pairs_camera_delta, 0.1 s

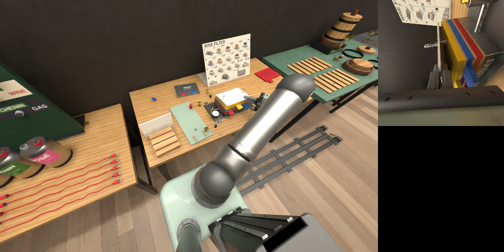R 360 -178 802, -81 -40 43, 6 67 74, 3. Base. Camera 676, 0 -56 -83

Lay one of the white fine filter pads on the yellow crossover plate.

position x=-1 y=+0 z=+1 rotation rx=-2.5 ry=+1.1 rz=-0.7 grip=+1 | base forward=+0 left=+0 turn_left=+0.0
